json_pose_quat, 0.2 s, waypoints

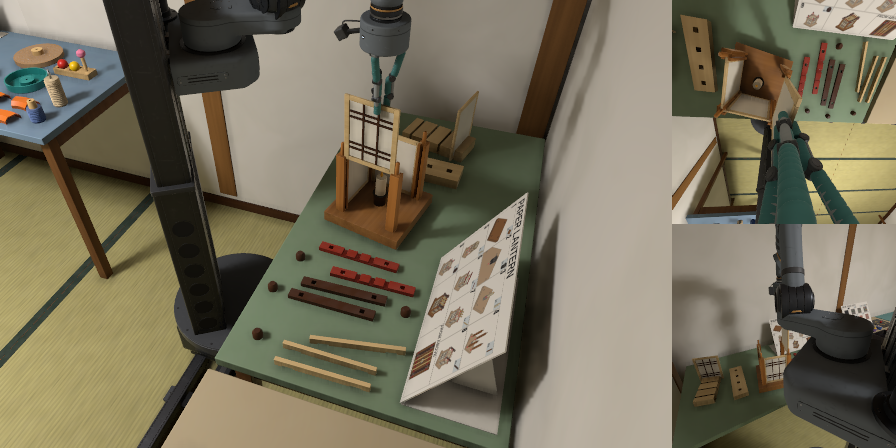R 393 -266 380, 1 0 -100, 24 -97 0, 11. Base. Camera 46 -1245 999, 18 70 -69, 97 -24 0
{"arm": {"position": [0.393, -0.266, 0.380], "rotation": [0.000, 0.993, 0.122, 0.003], "gripper": 0.011}, "base": [0.000, 0.000, 0.000]}

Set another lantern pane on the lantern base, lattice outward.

{"arm": {"position": [0.393, -0.266, 0.378], "gripper": 0.000}}
